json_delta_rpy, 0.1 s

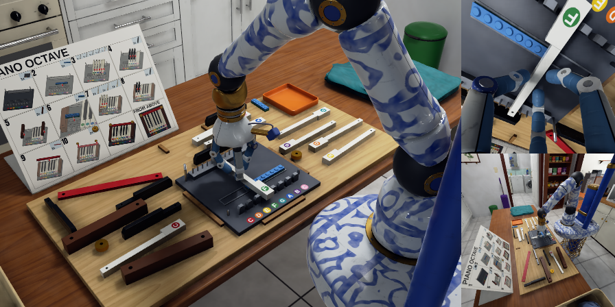R 430 116 69, 0 -8 -100, 0 100 -8, 25, tips 0 -21 147, 18 10 146, -17 10 146. Base. Camera -248 689 765, 62 -51 -59, -64 -76 -2

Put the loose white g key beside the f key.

{"arm": {"position": {"x": 2.4, "y": -8.8, "z": 7.3}, "rotation": {"roll": 0.0, "pitch": -0.1, "yaw": -3.0}, "grip": 0.18, "thumb": {"thumb_x": 0.0, "thumb_y": -1.2, "thumb_z": 0.1}, "index": {"index_x": 1.4, "index_y": -0.1, "index_z": -0.1}, "middle": {"middle_x": -2.4, "middle_y": 0.3, "middle_z": 0.0}}}
